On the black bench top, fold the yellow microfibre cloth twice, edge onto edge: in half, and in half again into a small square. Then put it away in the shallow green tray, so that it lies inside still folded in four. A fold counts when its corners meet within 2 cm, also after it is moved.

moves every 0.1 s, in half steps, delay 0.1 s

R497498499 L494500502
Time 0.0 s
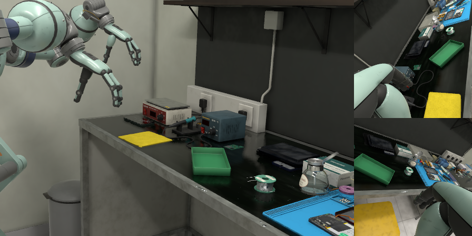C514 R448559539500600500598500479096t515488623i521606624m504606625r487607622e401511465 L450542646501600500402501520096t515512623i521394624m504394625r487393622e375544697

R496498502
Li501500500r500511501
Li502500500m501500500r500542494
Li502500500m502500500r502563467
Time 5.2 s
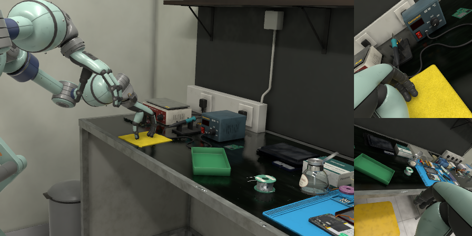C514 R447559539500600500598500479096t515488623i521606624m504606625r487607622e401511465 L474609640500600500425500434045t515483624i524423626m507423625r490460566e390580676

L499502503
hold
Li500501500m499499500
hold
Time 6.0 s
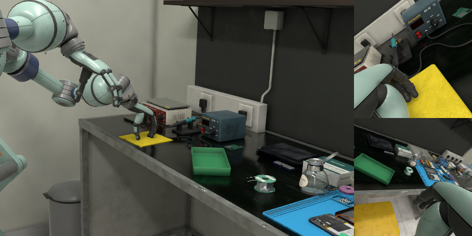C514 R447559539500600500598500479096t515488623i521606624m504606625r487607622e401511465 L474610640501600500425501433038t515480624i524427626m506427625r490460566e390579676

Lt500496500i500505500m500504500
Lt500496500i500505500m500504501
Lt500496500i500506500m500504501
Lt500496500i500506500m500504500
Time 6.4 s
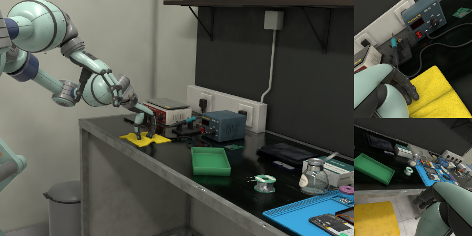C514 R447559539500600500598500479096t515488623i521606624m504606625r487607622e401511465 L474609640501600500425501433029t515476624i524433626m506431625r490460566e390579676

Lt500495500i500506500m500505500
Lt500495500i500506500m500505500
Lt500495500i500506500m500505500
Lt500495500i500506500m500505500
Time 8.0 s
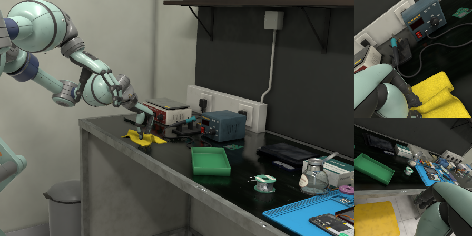C514 R447559539500600500598500479096t515488623i521606624m504606625r487607622e401511465 L474609640500600500425501433000t514465625i524451625m506449626r490460564e390579676

L496490502500502500500r500500497
L496478502500504500500
L496464500500506500500r500500497
L495456498498506501500
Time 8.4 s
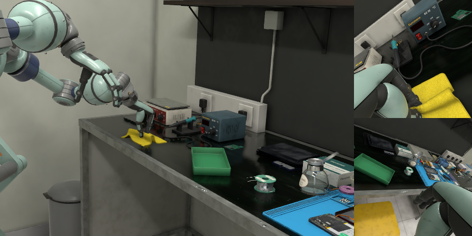C514 R448559539500600500598500479096t515488623i521606624m504606625r487607622e401511465 L474606640500600501424500435000t514465625i523450626m507449626r490460561e391578677

L495452498r500499497
L492452497497502503500
L487456495495502509500r500499498
L480462489488502514500r500499498e530484490
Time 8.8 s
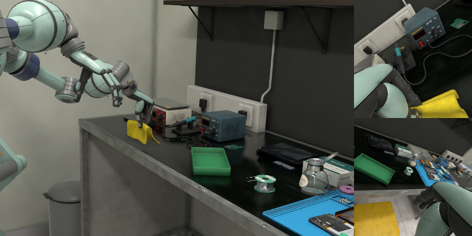C514 R448559539500600500598500479096t515488623i521606624m504606625r487607622e401511465 L472596639497600498422497437000t514465626i523450626m506449626r490459558e394575677

L475470482482500520500e532476493
L467480479480500525500r500499499e529476492
L463488474477500529500r500499499e527480491
L457496470477498529500e522480495
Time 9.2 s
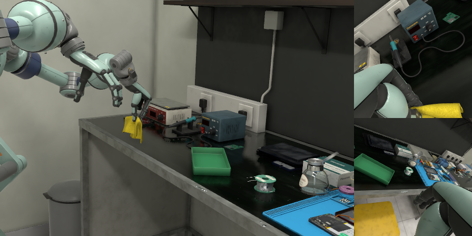C514 R448559539500600500598500479096t515488623i521606624m504606625r487607622e401510465 L466592634480597485424475440000t514465626i523450625m506449625r490457556e397570678

L457502468477498529500e519480499
L463508472477500527500e514484498
L471512482478500526500e513490495
L484520494482500520500e512496493
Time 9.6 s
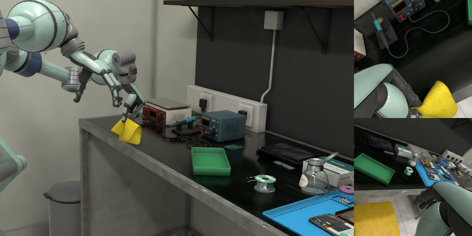C514 R447559539500600500598500479096t515488623i521606624m504606625r487607622e401511465 L458593627462587470432451445000t514465626i523451625m506449625r490457555e397565680

L500524504486500514500e513500490
L512526514493500509500e517498489
L524522521e518492491
L530520526498500501500
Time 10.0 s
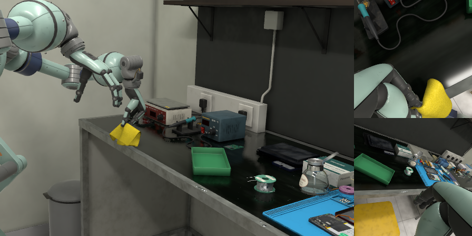C514 R448559539500600500598500479096t515488623i521606624m504606625r487607622e401511465 L460598629455582465436443448000t514465626i523451625m506449625r490457555e398562681

L532516530
L535514531501500497500
L535510533506500493500
L535508531508500488500
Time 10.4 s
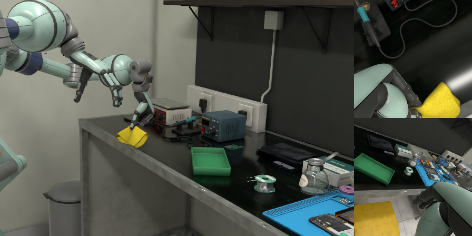C514 R448559539500600500598500479096t515488623i521606624m504606625r487607622e401511465 L468601636456583466435444448000t514465626i523451625m506449625r490457555e399562680

L534508529513500484500
L531510528516500480500
L530510526515500479500
L525512524512500482500
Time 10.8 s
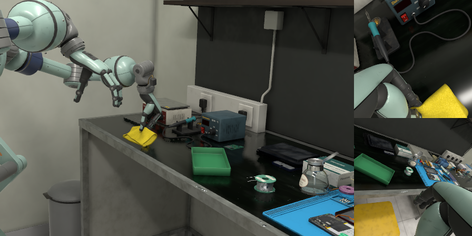C514 R447559539500600500598500479096t515488623i521606624m504606625r487607622e401511465 L476604642467591474429458443000t514465626i523451625m506449625r490457555e399562680

L519512520510500487500
L512510514506500493500
L508506508502500495500
L502504504
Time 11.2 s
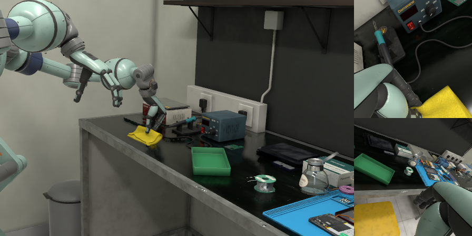C514 R448559539500600500598500479096t515488623i521606624m504606625r487607622e401511465 L480606645473594479427466441000t514465626i523450625m506449625r490457555e399562680

hold
L496498502500498500500
hold
hold
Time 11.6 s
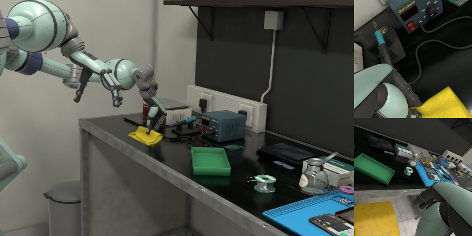C514 R447559539500600500598500479096t515488623i521606624m504606625r487607622e401511465 L480606645473594479427466441000t514465626i523450625m506449625r490457555e399562680

hold
Lt503480494i498508497m499506497
Lt502490496i500500499m500498498r500501503
Lt501506499i501483502m500485500r500502507
L498498501t501516499i501478500m500480500r500501507
Lt501519499i500478498m500480500r500501506
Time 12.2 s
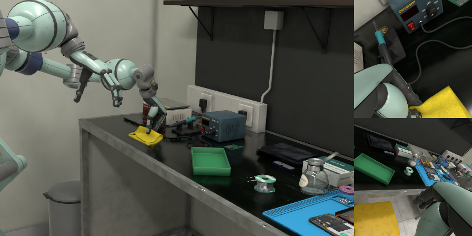C514 R447559539500600500598500479096t515488623i521606624m504606625r487607622e401511465 L480606645473594479427466441010t515466624i524442627m506440625r490459560e399562680

Lt500512500i499487498m500490500r500501505
Li499495499
hold
L496498502
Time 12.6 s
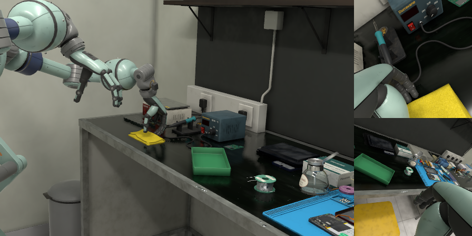C514 R447559539500600500598500479096t515488623i521606624m504606625r487607622e401511465 L480606645473594479427466441041t515481625i523426625m506426625r490460566e399562680

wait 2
L496496502
hold
L502494504
L505492507
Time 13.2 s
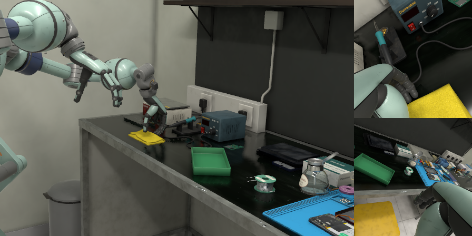C514 R447559539500600500598500479096t515488623i521606624m504606625r487607622e401511465 L481606646473594479427466441041t515481625i523426625m506426625r490460566e399562680

L508486508502504499500
L508480508503510497500
L502470506504518494500
L496464502503524492500
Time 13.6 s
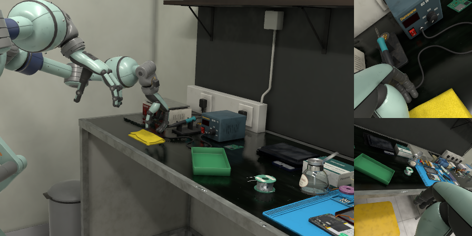C514 R448559539500600500598500479096t515488623i521606624m504606625r487607622e401511465 L483602647474595482422468445041t515481625i523426625m506426625r490460566e400560680

L491466499502532490500
L488476498502536488500
L487488499500538489500
L485494500496538491500
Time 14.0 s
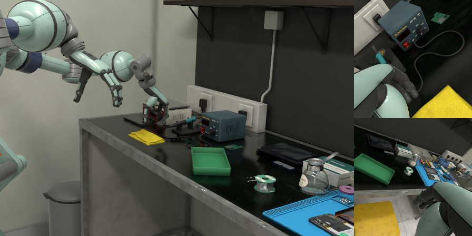C514 R447559539500600500598500479096t515488623i521606624m504606625r487607622e401511465 L481597647477597490409476466041t515481625i523426625m506426625r490460566e396557685

L485498500497538493500
L486498502497536493500
L486498502497536493500
L484498502497538493500
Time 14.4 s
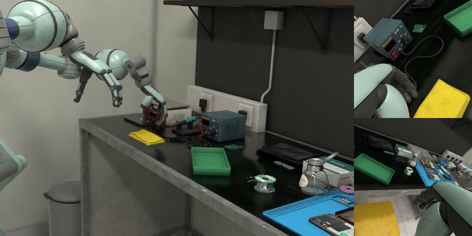C514 R448559539500600500598500479096t515488623i521606624m504606625r487607622e401511465 L479597647480598494402480493041t515481625i523426625m506426625r490460566e390553689

L484498502498538490500
L484498502498538490500
L484498502497538493500
L484498502497538493500
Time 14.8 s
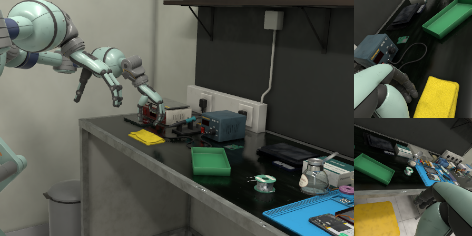C514 R447559539500600500598500479096t515488623i521606624m504606625r487607622e401511465 L476597647485599498403486521041t515481625i523426625m506426625r490460566e385549693

L486498502496536491500
L484498502496538491500
L484498504499538492500
L484498502499538492500
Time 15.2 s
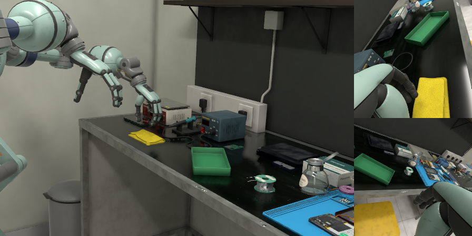C514 R447559539500600500598500479096t515488623i521606624m504606625r487607622e401511465 L474596647491600500412492547041t515481625i523426625m506426625r490460566e381545695

L483500501497538493500
L482498503497538493500
L483498505499536492500e510514494
L484498504499532492500
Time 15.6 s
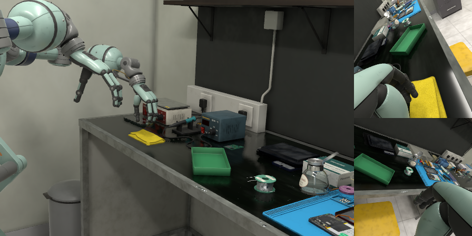C514 R448559539500600500598500479096t515488623i521606624m504606625r487607622e401511465 L472596647497600501427497569041t515481625i523426625m506426625r490460566e380542696

L488498503497524493500
L490500502498516496500
hold
hold
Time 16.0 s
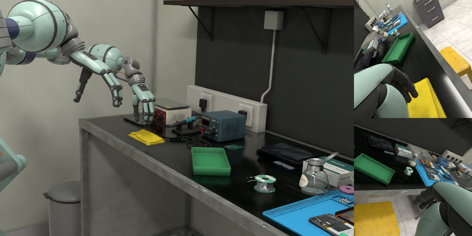C514 R447559539500600500598500479096t515488623i521606624m504606625r487607622e401511465 L471596647500600500437500578041t515481625i523426625m506426625r490460566e379542696

hold
L496504502500502500500
L497512499500506500500
L502522495500508500500
L505528491499508498500
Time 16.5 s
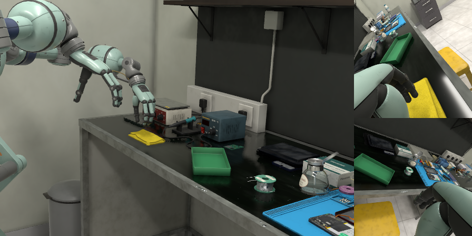C514 R447559539500600500598500479096t515488623i521606624m504606625r487607622e401511465 L471598646500600500439500579041t515481625i523426625m506426625r490460566e381545695

L505532491499508498500
L505530491500508500500
L504528490500506500500
L502522490
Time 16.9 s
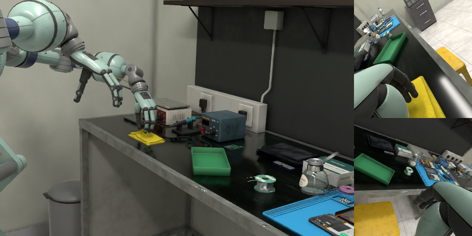C514 R447559539500600500598500479096t515488623i521606624m504606625r487607622e401511465 L473605644500600500444500583041t515481625i523426625m506426625r490460566e384551693

L501518493
L501514493
L500510496
L499508498
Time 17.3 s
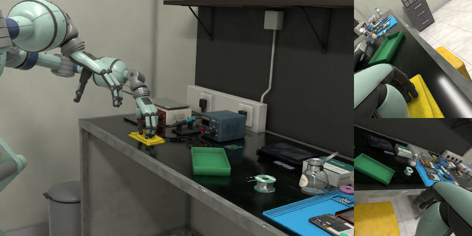C514 R447559539500600500598500479096t515488623i521606624m504606625r487607622e401511465 L475609642500600500444500583041t515481625i523426625m506426625r490460566e385554691

Lt500499500i500500501
hold
hold
Lt500495500i500502500m500503501
Lt500494500i500506500m500504501
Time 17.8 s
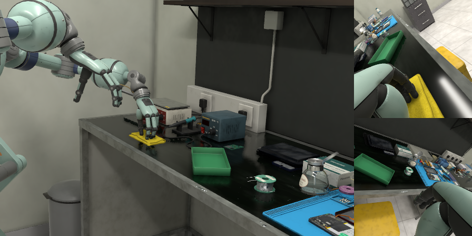C514 R447559539500600500598500479096t515488623i521606624m504606625r487607622e401511465 L475609642500600500444500583040t515481625i523427626m506427625r490460566e385555691

Lm500505500
Lt500495500i500506500m500506500
Lt500495500i500506500m500505500
L494504502t500495500i500506500m500505500
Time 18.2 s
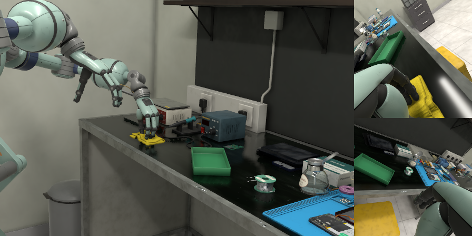C514 R447559539500600500598500479096t515488623i521606624m504606625r487607622e401511465 L475609642500600500444500583027t515475625i523433626m506433625r490460566e385555691

Lt500495500i500506500m500505500
Lt500495500i500506500m500505500
Lt500495500i500506500m500505500
Lt500494500i500506500m500505500
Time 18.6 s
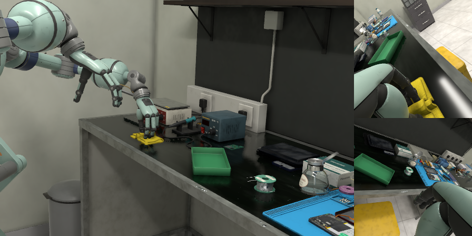C514 R447559539500600500598500479096t515488623i521606624m504606625r487607622e401511465 L475609642500600500444500583015t515469625i523441626m506439625r490460566e385555691

Lt500494499i500506499m500505500
Lt500493499i500507499m500505500
Lt500494499i500506499m500505500
Lt500497499i500506499m500506499
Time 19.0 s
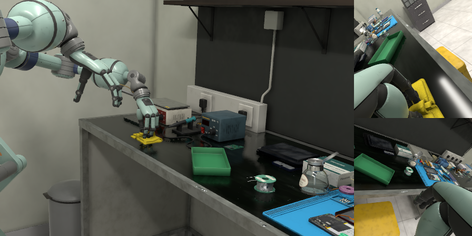C514 R447559539500600500598500479096t515488623i521606624m504606625r487607622e401511465 L475609642500600500444500583008t515468625i524446626m507444626r490460566e385555691

Li499501499m500506499
Lm499507499
Lm499504500
Lt501490498i499505499m499503498r500500499
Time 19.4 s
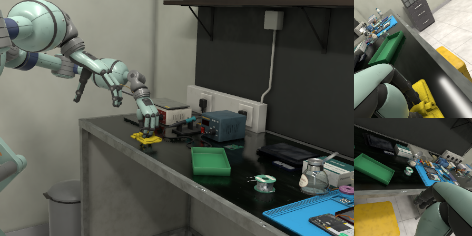C514 R447559539500600500598500479096t515488623i521606624m504606625r487607622e401511465 L475609642500600500444500583008t515469625i524446625m507448626r490460566e385555691

Lt501484496i499507498m499505496r500500497
Lt502480494i498509497m499507495
Lr500500497
Lr500500497
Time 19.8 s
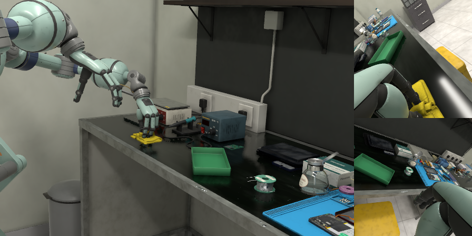C514 R447559539500600500598500479096t515488623i521606624m504606625r487607622e401511465 L475609642500600500444500583005t515468625i524448626m506448625r490460564e385555691

hold
Lr500500497
L495502504
L495496504r500499497
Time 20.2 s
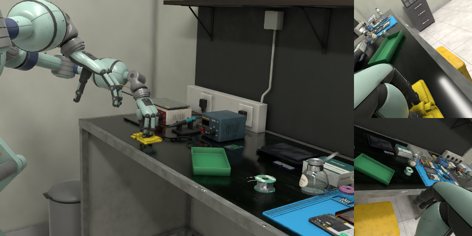C514 R447559539500600500598500479096t515488623i521606624m504606625r487607622e401511465 L475609642500600500444500583005t515468625i523448626m506448625r490460560e385554691

L493484505
L494470507r500499498
L494458507r500499498
L492452508503500501500
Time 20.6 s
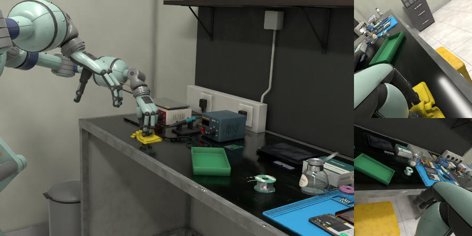C514 R448559539500600500598500479096t515488623i521606624m504606625r487607622e401511465 L475605642500600500444500583005t515467625i523448626m505448625r490459557e385552692

L491454510506500504500r500499499
L492456512509500505500r500499499
L488462514515500509500
L485470517521500515500m500507497
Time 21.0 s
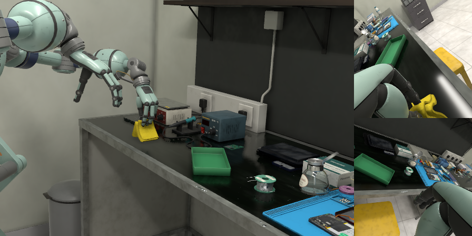C514 R448559539500600500598500479096t515488623i521606624m504606625r487607622e401511465 L473596644497600505445494583005t515468625i523448626m505448625r490457556e386549692

L484478520527500519500
L483486522530500520500
L482490525532500519500
L480496525532500519500
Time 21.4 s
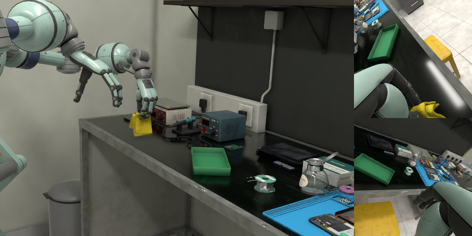C514 R448559539500600500598500479096t515488623i521606624m504606625r487607622e401511465 L470592649483596524447471580005t515468625i523448625m506448625r490457555e392550689

L478500526532500519500
L478502526533500521500
L480504525533500521500
L483508522530500520500
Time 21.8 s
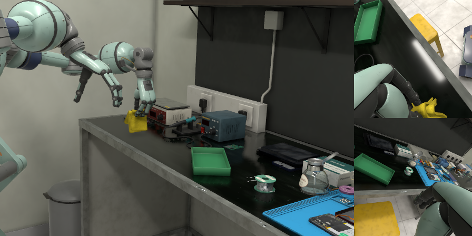C514 R447559539500600500598500479096t515488623i521606624m504606625r487607622e401511465 L466591655470584545453446570004t515468625i523449625m506449625r490457555e398551685

L487514516529500518500
L492522508527500517500
L500526494521502513500e548510459
L508528482513502510500e547508457
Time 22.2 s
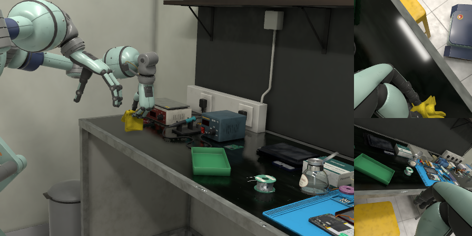C514 R447559539500600500598500479096t515488623i521606624m504606625r487607622e401511465 L464595659459569560462427557004t515468625i523449625m506449625r490457555e404553680

L513522475506500504500t502481494
L519520466503500501500
L521518463
L524514460499500498500
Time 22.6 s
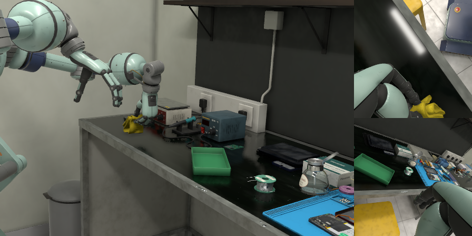C514 R447559539500600500598500479096t515488623i521606624m504606625r487607622e401511465 L468599653457564564464423554004t515468625i523449625m506449625r490457555e410555674

L523510460493500494500
L521508461485500491500
L519506466479500485500
L517506469473500481500
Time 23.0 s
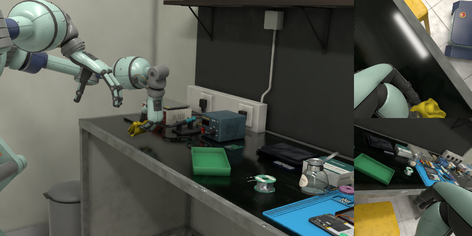C514 R448559539500600500598500479096t515488623i521606624m504606625r487607622e401511465 L473602644460570559461429559004t515468625i523449625m506449625r490457555e412557670

L516506472470500480500m500507497
L513506475470500480500
L512506478471498482500i498508497
L511508480476500484500
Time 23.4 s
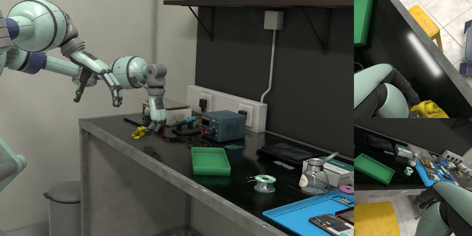C514 R448559539500600500598500479096t515488623i521606624m504606625r487607622e401511465 L478604638472586543452449571004t515467625i523448626m507448626r490457555e408559674

L508508484485500489500
L504508488491500495500
L501504493
hold
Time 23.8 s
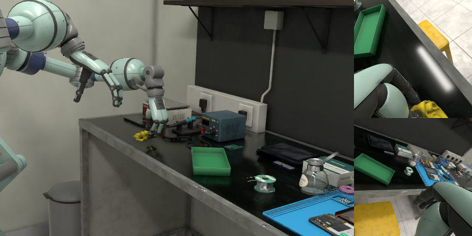C514 R447559539500600500598500479096t515488623i521606624m504606625r487607622e401511465 L480606634477591534449459576004t515467625i523447626m507447626r490457555e407560674

hold
hold
Lt501485495i499507497m499506496r500500501
Lt501495498i500496500m499496499r500501505
Lt500508499i500483501m500484499r500502508
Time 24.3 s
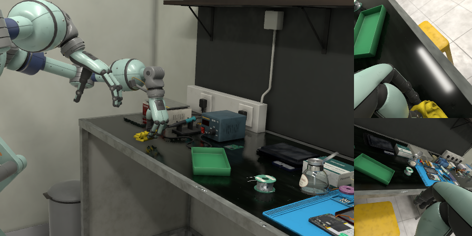C514 R447559539500600500598500479096t515488623i521606624m504606625r487607622e401511465 L480606634477591534449459576005t515466625i524446626m507446626r490458557e407561674

Lt500513500i500482500m500482500r500500507
Lt500514500i500485498m500484499r500501505
Lt500507500i500494499m500493500r500501503
Lm500499500
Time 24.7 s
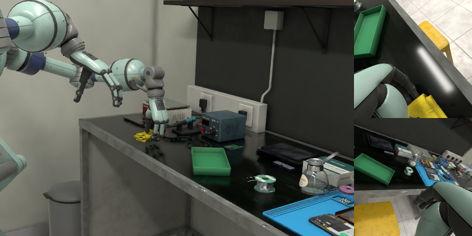C514 R447559539500600500598500479096t515488623i521606624m504606625r487607622e401511465 L480606634477591534449459576037t515479624i524427625m507427625r490459565e407560674

L497498499
hold
L498496501
Lt500499500
L496496502
